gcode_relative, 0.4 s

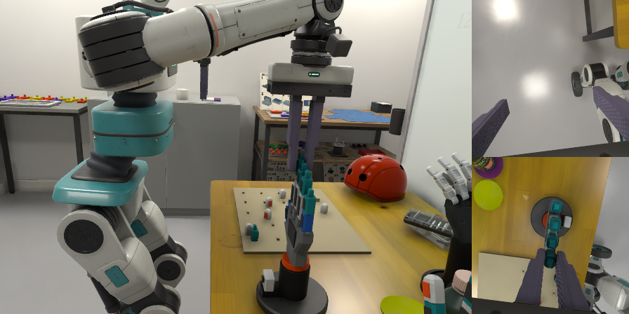R 416 -421 256, 0 0 -100, -100 -1 0, 17. L 220 381 275, 0 0 -100, 0 -100 0, 128. Base. Camera 265 -973 432, 7 95 -29, 100 -5 5

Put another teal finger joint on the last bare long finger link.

T1 G91 G1 X-0.5 Y0.8 Z-6.6 A0.4 B-0.3 C0.1 S0.0
